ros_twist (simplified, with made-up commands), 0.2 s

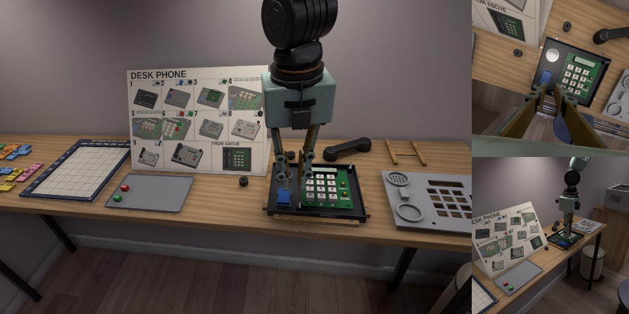R 480 -551 91, 0 -1 -100, -98 -18 0, 23. Camera 480 -83 520, 21 -77 -61, -98 -18 -11

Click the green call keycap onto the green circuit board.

twist: {linear: {x: 0.240, y: 0.012, z: 0.005}, angular: {x: -0.01, y: 0.02, z: 0.61}}
gripper: {position: 0.023}
